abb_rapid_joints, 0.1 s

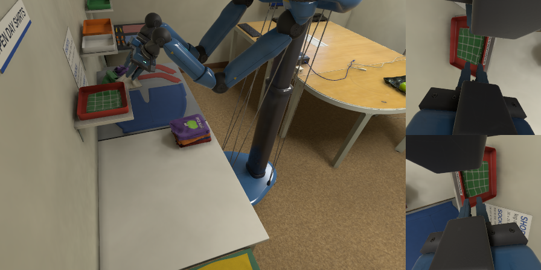R joints -14 40 97 3 -96 -82, 710 -48 503, 63 21 -75, 76 4 65, 16. L joints -14 40 96 4 -95 -81, 711 42 503, 62 -23 -75, -76 4 -64, 16. Torso joints 837. Base. Camera 729 1022 1023, -25 -69 -68, -95 32 3
T_ROB_R: MoveAbsJ [-13.9,39.7,97.1,3.0,-95.5,-81.7], vmax, fine, tool0;
T_ROB_R: g_MoveTo 16.3;
T_ROB_L: MoveAbsJ [-14.0,40.0,96.4,4.1,-95.1,-80.9], vmax, fine, tool0;
T_ROB_L: g_MoveTo 16.3;
Set_torso [836.5];
Set_base [0.0,0.0,0.0];

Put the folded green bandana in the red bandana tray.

T_ROB_R: MoveAbsJ [-14.0,39.0,98.5,2.6,-95.8,-82.0], vmax, fine, tool0;
T_ROB_R: g_MoveTo 56.3;
T_ROB_L: MoveAbsJ [-14.2,39.2,98.1,3.8,-95.5,-81.0], vmax, fine, tool0;
T_ROB_L: g_MoveTo 56.3;
Set_base [0.1,-0.2,0.0];
